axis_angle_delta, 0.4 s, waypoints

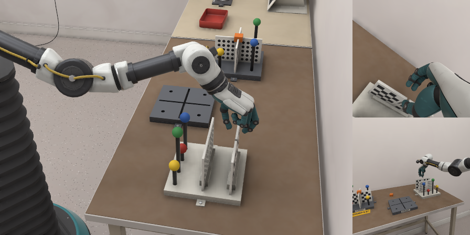R 514 -687 174, 0 0 -100, 63 -77 0, 27, tips 15 26 124, 24 68 125, 6 67 125, -10 40 66, -22 39 60. Base. Camera -172 -1318 901, 48 63 -60, 78 -62 -3

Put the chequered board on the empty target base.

position: 0.0 0.0 -1.5; rotation: -0.70 -0.71 -0.01 0.1; gripper: 2.7; thumb: 0.0 0.0 0.0; index: 0.0 0.0 0.0; middle: 0.0 0.0 0.0; ring: 0.0 0.0 0.0; little: 0.0 0.0 0.0
base: 0.0 0.0 0.0
